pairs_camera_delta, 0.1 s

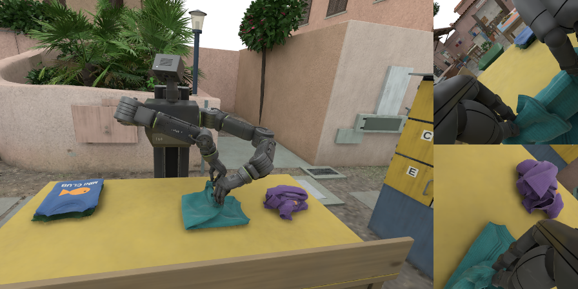R -11 159 892, -30 91 28, 95 25 21, 0, tips 12 31 104, 19 42 106, 3 40 106, -11 38 102, -23 40 92. L 9 201 772, -33 91 24, 91 25 33, 0, tips 14 -36 104, 18 -47 107, 3 -41 105, -11 -38 102, -23 -40 92. Base. Camera 1329, 7 -94 -32

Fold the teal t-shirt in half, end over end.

R: position x=+25 y=+21 z=+14 rotation rx=-0.4 ry=-0.6 rz=+1.5 grip=+1 thumb thumb_x=+7 thumb_y=+41 thumb_z=-29 index index_x=-5 index_y=-27 index_z=-17 middle middle_x=+3 middle_y=-14 middle_z=-9 ring ring_x=+0 ring_y=+1 ring_z=+0 little little_x=+0 little_y=+1 little_z=+0 | L: position x=+24 y=+21 z=+13 rotation rx=-0.1 ry=-0.6 rz=+1.8 thumb thumb_x=+6 thumb_y=-40 thumb_z=-30 index index_x=-3 index_y=+28 index_z=-15 middle middle_x=+1 middle_y=+11 middle_z=-8 ring ring_x=+0 ring_y=-1 ring_z=+0 little little_x=+0 little_y=+0 little_z=+0 | base forward=+0 left=+0 turn_left=+0.0
